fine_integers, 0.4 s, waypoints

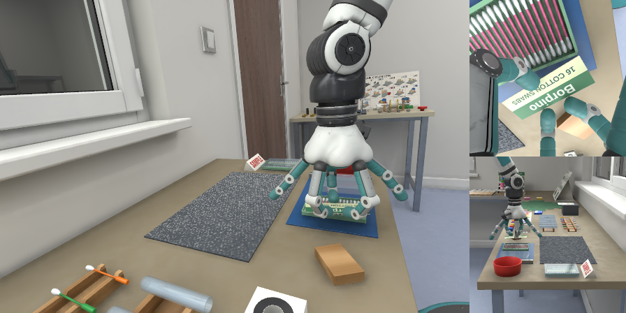R 390 271 34, 0 1 -100, -34 94 0, 37, tips 0 -27 132, 110 -36 131, 16 21 133, -15 21 133, -109 -35 133. Base. Camera 300 669 246, 57 -78 -25, -82 -57 -11
38981,27082,3361,-5460,30905,74,3683,0,-2692,13248,10969,-3558,13125,1579,2146,13254,-1492,2092,13273,-10873,-3496,13309,0,0,0

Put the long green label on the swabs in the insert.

40651,20903,1880,-2104,31377,-36,3511,0,-2594,13189,10968,-3523,13189,1600,2125,13250,-1481,1979,13234,-11079,-3595,13104,-7,0,0
